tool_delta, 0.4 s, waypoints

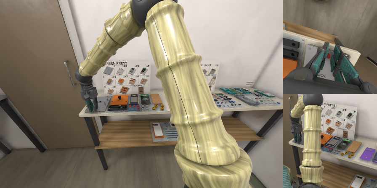R -328 393 523, 0 100 0, -100 0 -6, 16. Base. Head -35 28. Camera 431, 0 48 88, 100 0 0

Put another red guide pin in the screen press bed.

R501456465
